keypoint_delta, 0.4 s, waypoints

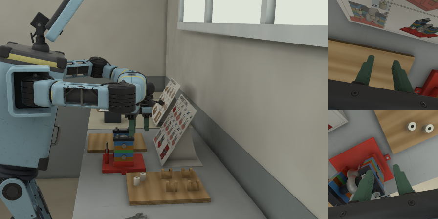R -124 461 1631, 0 100 0, -7 0 -100, 38. L -82 548 2024, 1 100 0, 14 0 -99, 35. Base. Camera 648, 1 22 98, 100 -3 0

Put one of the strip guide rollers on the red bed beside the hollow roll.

R544541416495501498504500498 L500500500 B500500500
